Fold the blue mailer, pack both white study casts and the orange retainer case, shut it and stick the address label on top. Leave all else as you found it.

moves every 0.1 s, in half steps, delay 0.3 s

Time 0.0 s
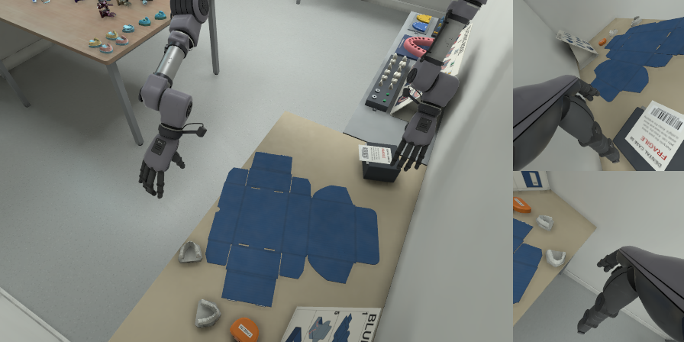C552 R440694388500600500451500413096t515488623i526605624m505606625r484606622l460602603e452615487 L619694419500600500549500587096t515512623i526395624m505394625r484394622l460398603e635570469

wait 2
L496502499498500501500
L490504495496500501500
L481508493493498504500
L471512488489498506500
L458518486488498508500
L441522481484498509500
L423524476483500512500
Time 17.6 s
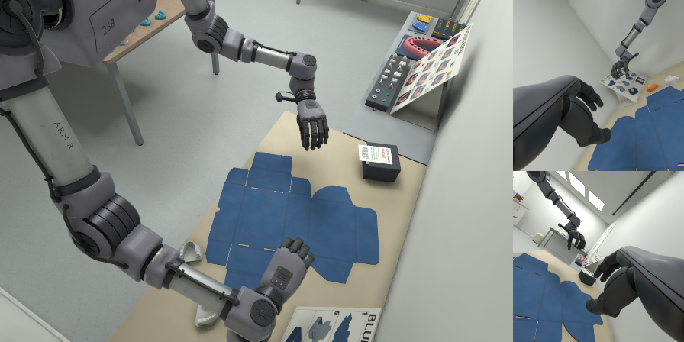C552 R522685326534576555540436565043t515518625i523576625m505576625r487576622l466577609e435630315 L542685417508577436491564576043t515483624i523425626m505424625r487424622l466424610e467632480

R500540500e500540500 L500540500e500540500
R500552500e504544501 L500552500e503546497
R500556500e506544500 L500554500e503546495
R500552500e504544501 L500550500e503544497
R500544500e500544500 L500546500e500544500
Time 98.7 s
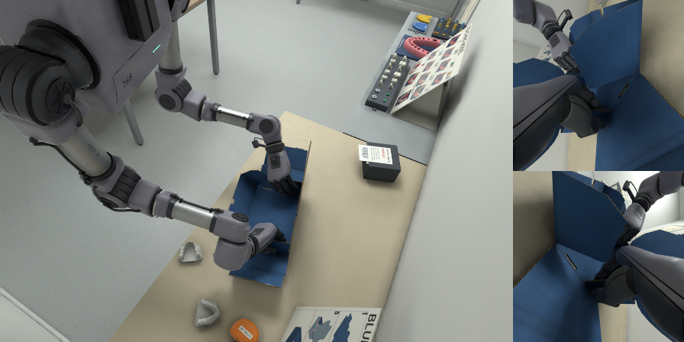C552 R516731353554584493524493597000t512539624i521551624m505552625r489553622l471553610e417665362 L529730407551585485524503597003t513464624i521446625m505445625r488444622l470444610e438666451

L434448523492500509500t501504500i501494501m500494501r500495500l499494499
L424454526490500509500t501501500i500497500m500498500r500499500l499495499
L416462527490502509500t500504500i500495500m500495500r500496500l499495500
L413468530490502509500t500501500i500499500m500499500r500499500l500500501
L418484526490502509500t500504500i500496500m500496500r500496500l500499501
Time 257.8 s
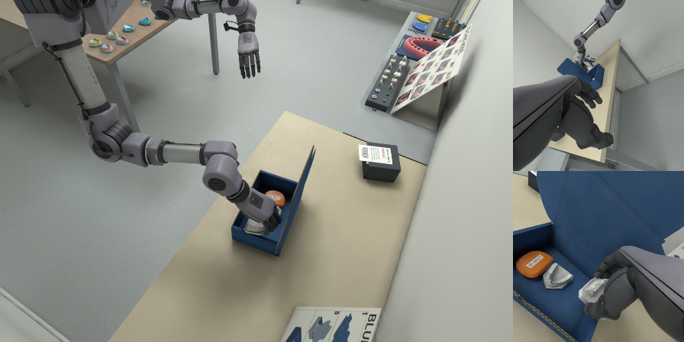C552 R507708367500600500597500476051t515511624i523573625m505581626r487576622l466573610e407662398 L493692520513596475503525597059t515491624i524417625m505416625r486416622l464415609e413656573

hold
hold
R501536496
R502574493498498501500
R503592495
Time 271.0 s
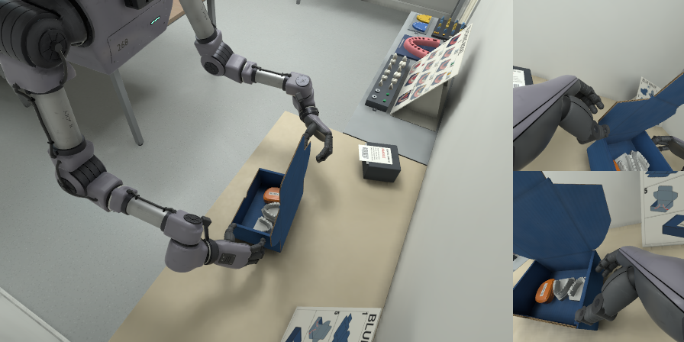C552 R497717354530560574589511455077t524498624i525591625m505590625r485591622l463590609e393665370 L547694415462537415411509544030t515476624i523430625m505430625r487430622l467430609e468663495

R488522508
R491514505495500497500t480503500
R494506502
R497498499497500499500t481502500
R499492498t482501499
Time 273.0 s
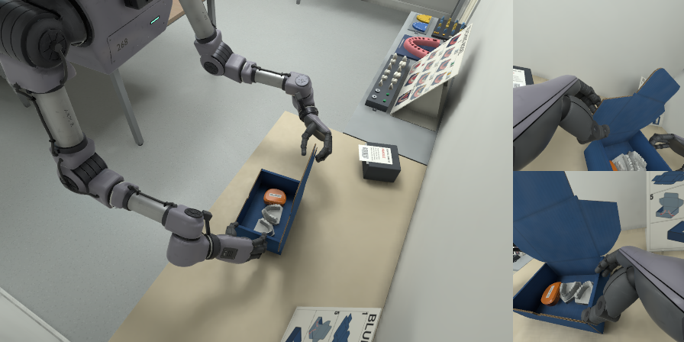C552 R499714357531561573590506457073t515501624i524588626m505590625r485591622l463590609e393666372 L547694416462538415411509544030t515476624i523430625m505430625r487430622l467430609e468663495

Rt498507501i501506500
Ri501507500 L495500504t500501500i500499500m500499500r500499500l500499500
Rt497508500i501508500 L480502517
Rt497509500 L462504531t500502500i500498500m500498500r500498500l500498500
Rt496510501i501509500 L447506532i500499500m500499500
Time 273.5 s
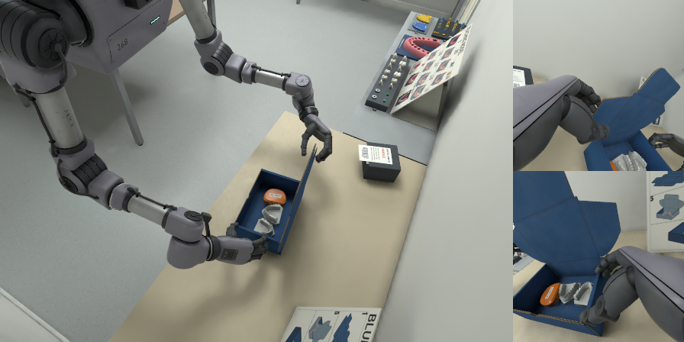C552 R499714356532561573590504457074t517499624i524587625m505591625r485591622l463590609e393666372 L547694415462537415411509544030t515476624i523430625m505430625r487430622l467430609e468663495

Rt496510501i501509500 L439508520t500502500i500499500m500498500r500498500l500498500
Rt496510501i501510500 L439510501t500502500i500499500l500498500
Rt496511500 L441508485t500502500m500499500r500498500
Rt495511500i501511499m500499500 L452500467t500503500i500499500m500497500r500498500l499497500
Rt495511500 L463492451m500498500
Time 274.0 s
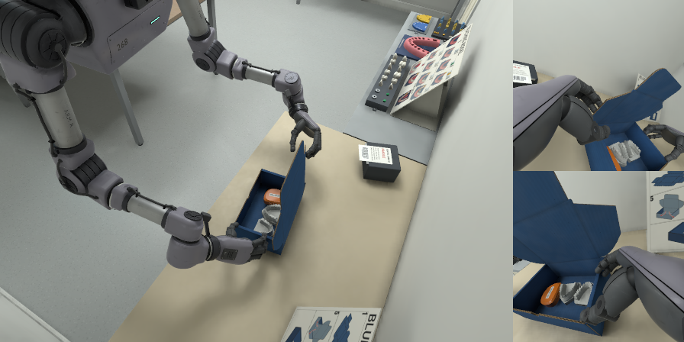C552 R499714357532560573590504457074t517500624i524587625m505591625r485591622l463590609e393666372 L537696420462538415410509544035t515478624i523427625m505428625r487428622l467428609e459664502

Rt495511500i501511499 L473490442t500503500i500497500m500497500r500497500l499497500
Rt495512500 L482492449i500498500m500499500r500498500
Rt494512500i501512499 L507494496t500504500i500495500m500497500r500496500l499497500
L532496546t500502500i500498500m500499500r500499500l500499500
Rt494511500i501510498 L556494575500502500500t500504500i501494500m500496500r500496500l499496500
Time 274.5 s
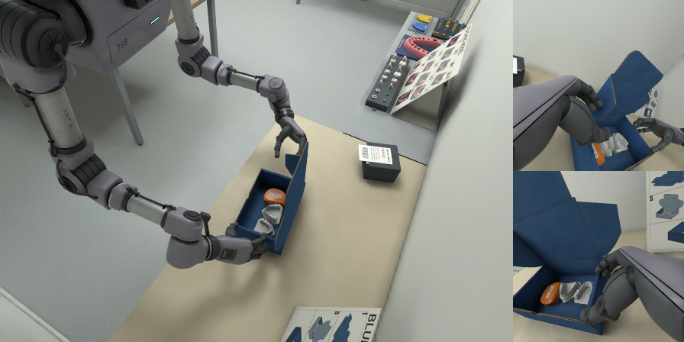C552 R498714357532560573590505457073t516501624i524588626m505591625r485591622l463590609e393666372 L526695412463537415410509543041t515481624i523425625m505425625r487425622l466424609e448666495

Ri501507498 L565492565t500501500i500497500m500498500r500499500l500499500
Rt493508500 L574492520500502500500t500504500i500497500m500496500r500496500l499496500
Rt493507500i500504499 L575496478500502500500t500502500i500501500m500499500r500498500l500499500
Rm500498501 L558498446t500503500i500499500m500498500r500497500l499498500
Rt492506500i500503500 L529500434i500499500
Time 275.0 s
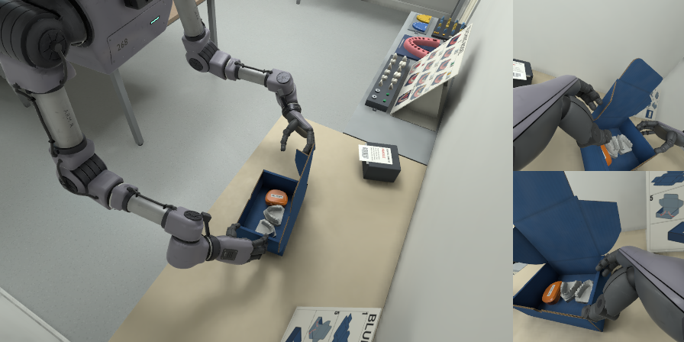C552 R499714356531561573590505457072t517506625i525594625m505592625r485591622l463590609e393666372 L534694420462537415411509544050t515485624i524419625m505421625r486421622l465420609e457664503

Ri500503500 L491502438i500499500m500498500
Rt492506499i500502500 L470502447t501499500i500502500m500501500r500501500l500501500
Rt491506499i500502500 L466502452t500492500i500503500r500505500l501504500
Ri500501500 L473502454t501489500i500504500m500503500r501506500l501505500
Rm500499501 L483500461
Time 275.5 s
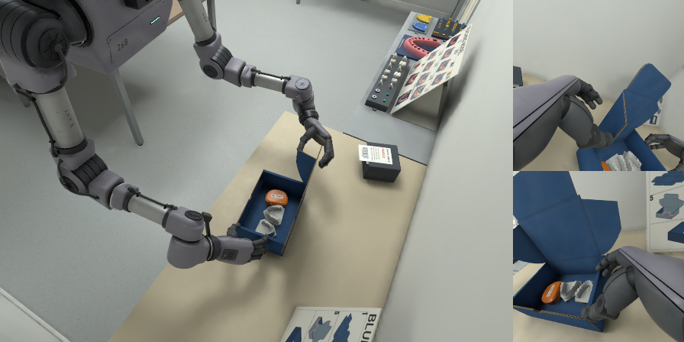C552 R499714356531561573590505457072t516505625i525593625m505590625r485591622l463590609e393666372 L545693409460537416411509545057t515491624i524418625m505418625r486418622l465418609e467664489

Ri500499500 L491500471t501491500i500504500l501503500
Rt491505499 L496500482t501491499i500506500m500503500r500503500l501503500
Ri500499500 L496502487t501491498i500506499m500504499r500504500l501503500
Rt490505499i500498500 L496502489t501490498i499507499m500505499l501503500
Rt490506500 L497502490t500496500i500505500r500504499l501504500
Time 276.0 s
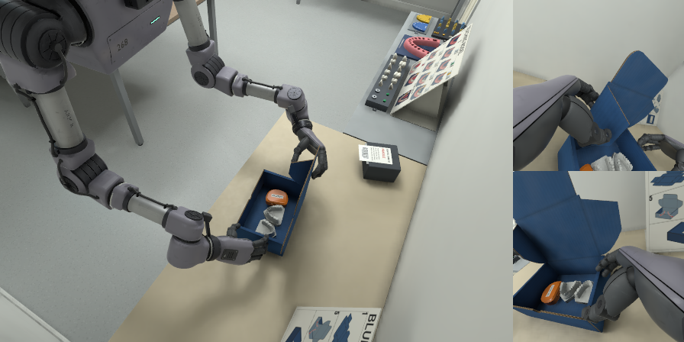C552 R499714356532561573590505456072t516504624i525593625m505590625r485591622l463590609e393666372 L539694398461537416411509545047t515483625i523421625m505421625r487424622l466423609e462665480

Ri500497501 L497502490t500497500i500504500
Rt490506500m500500501 L496502493i500504500m500502500r500503500
Ri500497501 L496502493t500496499i500504499m500502500r500503500l500502500
Ri500496501m500501501 L498502492l500502500
L499502492m500502501
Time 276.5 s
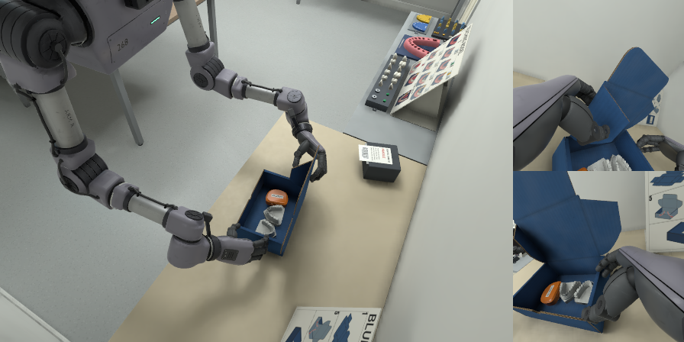C552 R499714356532561573590505456072t516503624i525592625m505590625r485591622l463590609e393666372 L539694395461537416411509545035t515477624i523426625m505426624r487429621l467429609e462665477

Rt490505499 L498500492t501497500i500502500m500501500
Ri500495500 L498500494m500501500r500501500l500501500
Rm500502501 L498500494i500502500m500501500l500502500
Rt489505500 L499502496t501497500i500503500m500502500r500502500
Ri499495500m500503500 Ll500502500
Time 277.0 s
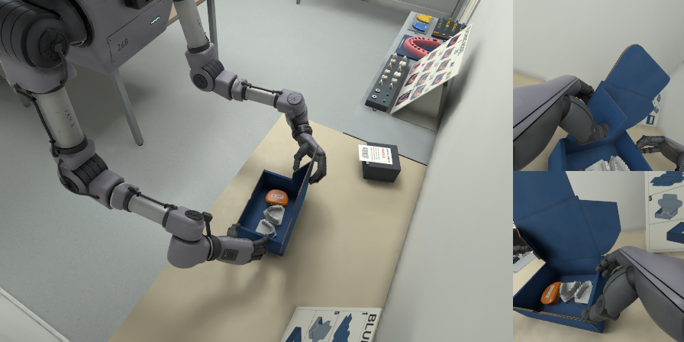C552 R499714356532561573590505456072t516503625i525592626m505589626r485591622l463590609e393666372 L539694393461537416411509545030t514474623i523429625m505429625r487432621l467431609e462665476

Ri499494500 Lr500502500
Lt501496500i500503500m500502500r500502500l500502500
Lt501495499i500504499m500502500
Rt489506499 Lt501493499i500505499m500503500l500502500
R490524507i499494501m500503501 L497502503t501492498i500506499r500502500
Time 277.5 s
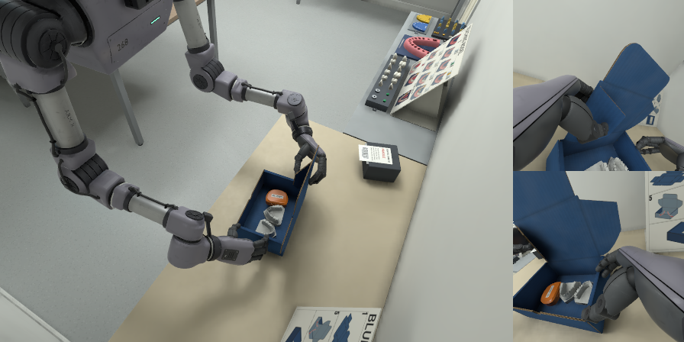C552 R499714356532561573590506456072t515503625i525592625m505589625r485591622l463590609e393666372 L539694392461537416411509545026t515472623i523431625m505431625r488434621l468433609e462665475

L496500508t500495499i500504500l500502500
Rt489506498i499493501m500503500 L497500509t500496499i500504500m500502500r500502500
L497500509t500499500i500502500m500501500r500501500
L499500511i500501500m500500499l500499500
Ri499492501m500501500 L498500513t500499500m500500499l500499500
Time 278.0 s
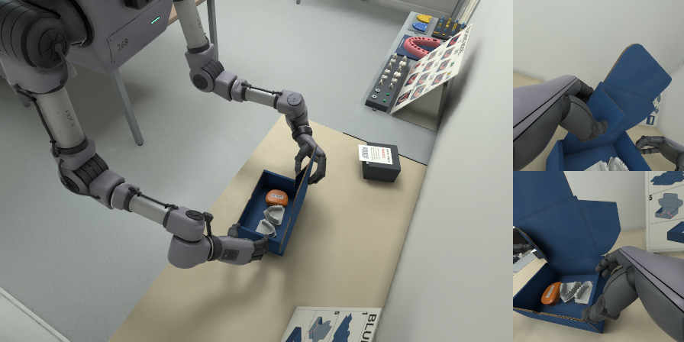C552 R499714356532561573590506456073t515503625i525591625m505590626r485591622l463590609e394666372 L538694393461537416411509545019t515468623i522433625m505434625r488436622l468435609e461665475

Rm500498500 L499502515t500499500i500500499m500499500r500499500
L497502518i500501499m500501500r500501500
Rt490507500m500498500 L498502520i500501499m500500501r500500499
L498502520t501500499i500500499m500499500r500500499l500498500
Ri499492500 L499500523t501503499i500496500m500496500r500496499l499495500
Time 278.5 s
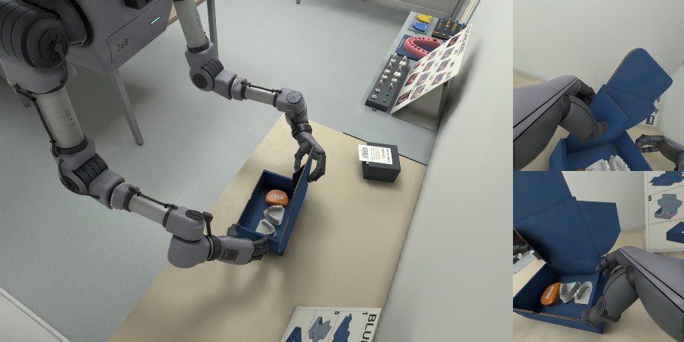C552 R499714356532561573589506455075t515502624i525591625m505593625r485591622l463590609e393666372 L538694395461537416411509545022t515470624i522432625m505433624r488435622l468435609e461665477

Rt490508500 L502498527t501501499i500499500m500499499r500499500l500498500
L509496535t501504499i500497500m500496499r500496500l499496500
L515494539t501504500i500497500m500498500r500496500l499497500
L519494544t500509501i501493501m500494501r499492500l498491500
L518494543t500505502i500496501m500498501r500495500l499494500
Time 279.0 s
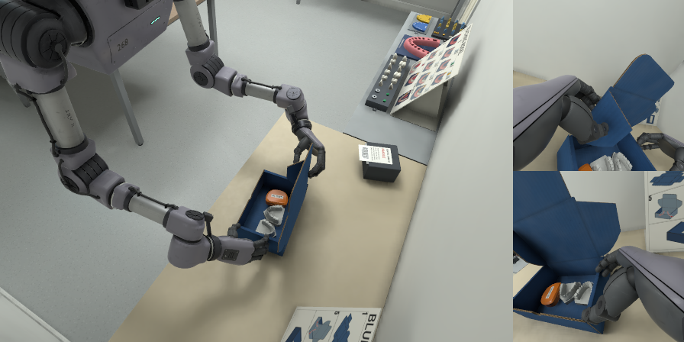C552 R500714356532561573589506456074t515502624i524591625m505591625r485591622l463590609e393666372 L539694399461537416411509545028t515472623i523429625m505430625r487432622l468432609e461665481

Rt490509499i499491501 L512496532t499507501i500495500m500495500r499494500l499493500
Rm500499500 L506498517t500508501i501494500m500493500r499493500l499493500
hold
Lt500505500i500497500l499496500
hold
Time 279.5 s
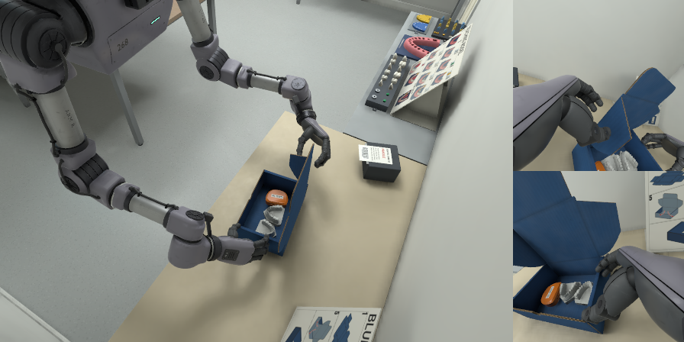C552 R500714356532561573590506456074t515502625i525591625m505591625r485591622l463590609e394666372 L543692409461537416411509545041t515481624i523423626m505425625r487424622l466424609e465664490

hold
hold
Ri499490500
Rt490510499
L496502501
hold
Rm500501500
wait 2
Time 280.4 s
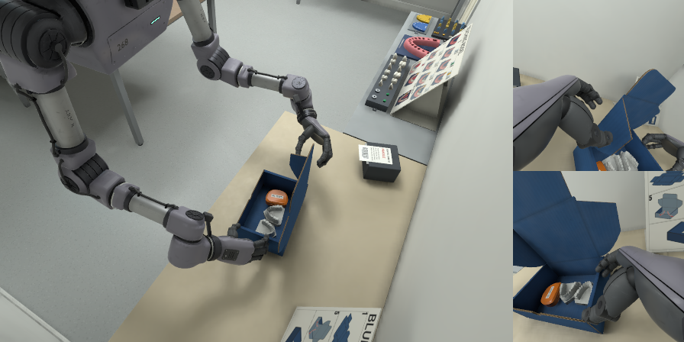C552 R500714356532561573589506456073t515502624i525591625m505590625r485591622l463590609e394666372 L544692409461537416411509545054t515488624i524418625m505418625r486418622l465418610e466664490

Rt491511500i499489501 L486512482t500498500r500502500l501502500
L475522462t500493500i500503500m500502500r500505500l501505500
L472520452t500498500i500501500r500501500l500501500
L481508460t500496500i500504500m500505500r500503500l500502500
L490500468t500497500i500505500m500505500r500504500l501504500
Rt491511499 L494498475t500496500m500505500l501504500
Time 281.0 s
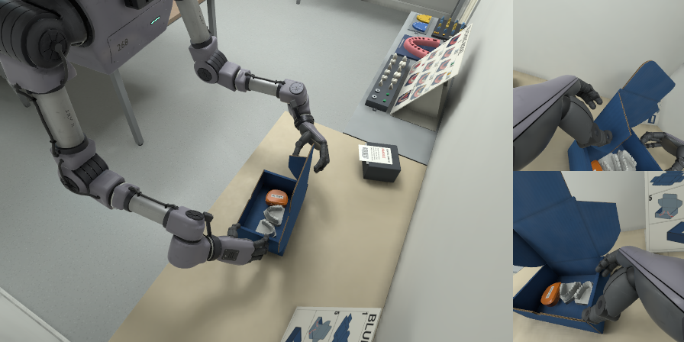C552 R499714356532561573590506456073t515503624i525591625m505591625r485591622l463590609e393666372 L540694404461537416411509545050t515485624i524419625m505419625r486421622l465421610e464665487

L498498480t500496500i500505500m500505500r500505500l501504500
Ri499488500 L499500484t500501500i500505500m500505500r500505500l501504500
L498502486i500505500m500505500r500505500l501504500
Rt491512500 L498502488i500505500m500505500r500505500l501504500
L497502490i500505500m500504500r500504500l501504500
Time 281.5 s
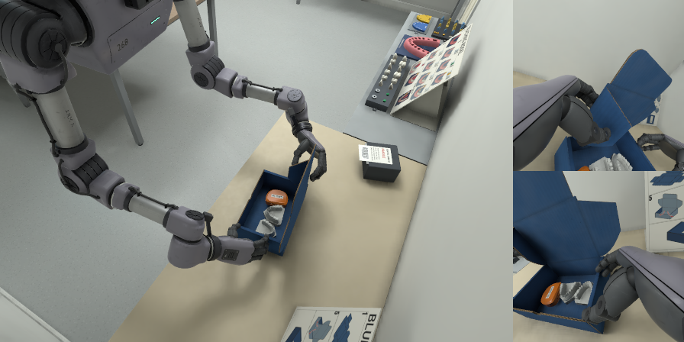C552 R500714356532561573589506456073t515503624i525591626m505591625r485591622l463590609e393666372 L539694397461537416411509545041t514481624i523425625m505426625r487425622l466424610e462665479

L498500492t501495500i500501500m500500499r500505500l501506500
L498502492t501491499i500501499m500500499
L499502492r500502500
Rt491513499 L500502494t501492499i500503499m500502500r500502500l501503500
L500502494t501495499r500502500
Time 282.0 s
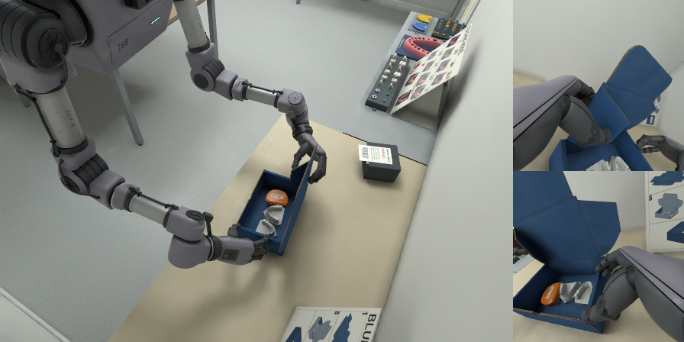C552 R500714356532561573590506456073t515502624i525591625m505591625r485591622l463590609e394666372 L539694394461537416411509545035t514482624i522432625m505432625r487434622l468432610e462665476

Ri499487500 L498502494i500503500m500502500
L498500494t501495499i500504500m500502500r500502500l500501500
Lt500494499i500504500m500502500l500501500
Rm500499500 Lt500493499i500505499m500503500r500502500l500501500
Lt501493499i500505499m500503500r500502500l500502500
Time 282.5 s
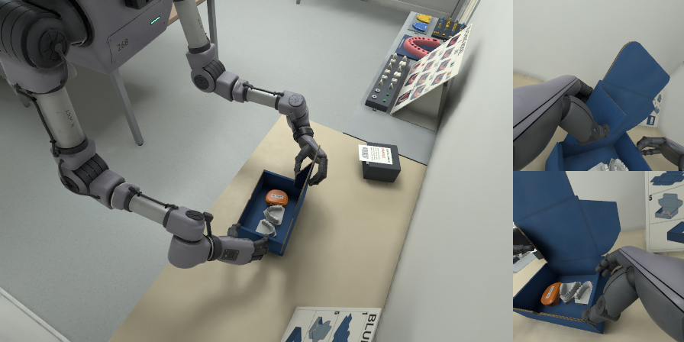C552 R500714356532561573590506456073t515502624i525591625m505591625r485591622l463590609e394666372 L539694391461537416411509545026t515475623i522433625m505434625r488437622l468436610e463664474

Rt492514499 Lt501493499i500505499m500503500r500502500
Lt501493499i500506499m500503500r500502500l501503500
Lt501493499r500502500
Ri499487501 L499502504t501493499i500506499m500503500r500502500l501503500
Rt492514500 L498502507t500494499r500503500
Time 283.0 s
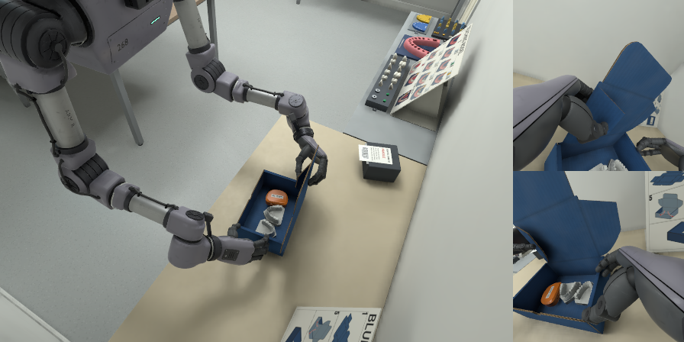C552 R500714356532561573590506456073t515502624i524591625m505591625r485591622l463590609e394666372 L539694391461537416411509545018t515471623i522437624m505438625r488439622l469438610e463664474

L499500509t500497500i500504500r500503500l500502500
L499500509t500499500i500502500r500502500
Ri499486500 L499500511t500500499i500501500m500500499r500500499l500499500
Rt492514499 L497502511t500499500m500501500r500499500l500499500
L496502514i500500499m500499500
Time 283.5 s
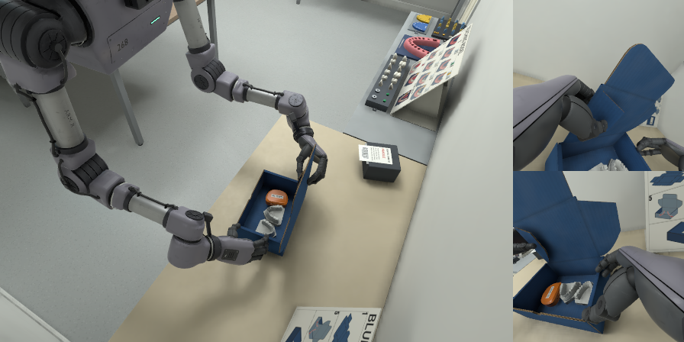C552 R499714356532561573590506456073t515503624i524591626m505590625r485591622l463590609e393666372 L539694392461537416411509545012t515468623i522439625m505440625r488442622l470442610e463664474

L497502518
L496502520t501498499i500500499l500499500
L495504523t501499499r500500499
Rt492515499 L495504523t501502499i500497500m500497500r500496499l499496500
Ri499488500 L498502528t500500499i500499500m500498499r500499499l500498500
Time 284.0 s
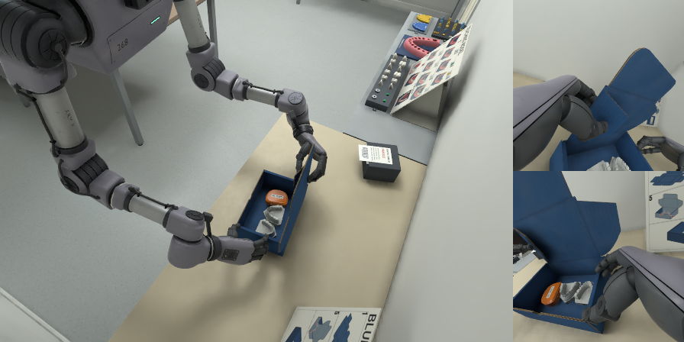C552 R499714356532561573590506456072t515503624i524590626m505590625r485591622l463590609e394666372 L539694394461537416411509545016t515470624i522438625m505439625r488441622l469441610e462665476

L505498536t500503499i500496500m500496499r500496499l499496500
Rt492515500m500500501 L512496542t500501500m500496499r500497499
L518494549t500506500i501493500m500492499r499492499l498493500
L519492546t500504501i500496500m500496500r499493500l499493500
Ri499489500 L514494536t500507501i501494501m500495501r499492501l498491500
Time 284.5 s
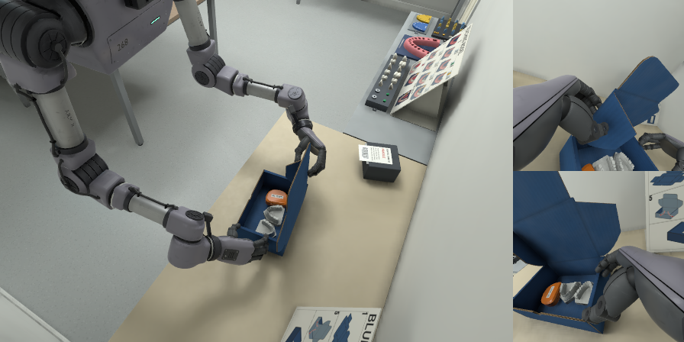C552 R499714356532561573590506456072t515503624i524590626m505590625r485591622l463590609e393666372 L540694401461537416411509545023t515472623i522434625m505434625r488436621l469437610e462665482

L506496517t500509501i501493501m500494501r499492501l498490500
L499500504t500511501i501491501m500491501r499491500l498489500
Li501492500m500492500r499492500l498491500
Ri499490500
Lr500498500
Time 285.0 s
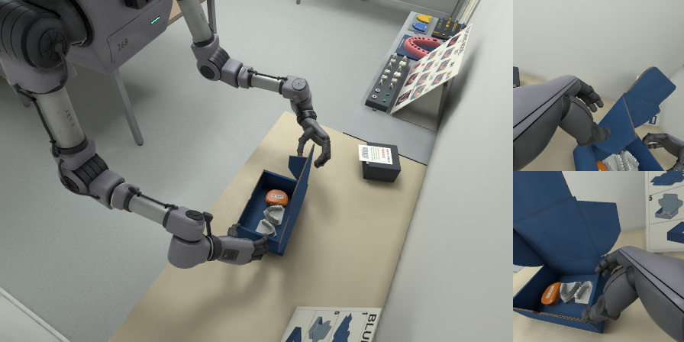C552 R499714356532561573590506456072t515503625i524589625m505590625r485591622l463590609e393666372 L543692409461537416411509545042t515482624i523424626m505425625r487424622l466424610e466664490

R489522506t496508500i499494500r500499500l500499500 L495504504502500499500t500500499i500501500l500501500
R490504501i500496500m500499500 L473516509511496501500t500503500i500498500m500497500r500498500l500498500
R489484497500500506500t498503500m500498500 L451528516520490504500t500501500i500499500m500498500r500499500l500499500
R486466488t500503500i500498500m500499499r500496500l501497501 L437534518525488505500t500505500i500495500m500495500r500496500l499495500
R486456477t502509500i500495500m500496500r500495500l501496501 L438534516527486504500t500501500i500499500m500499500r500499500l500499500
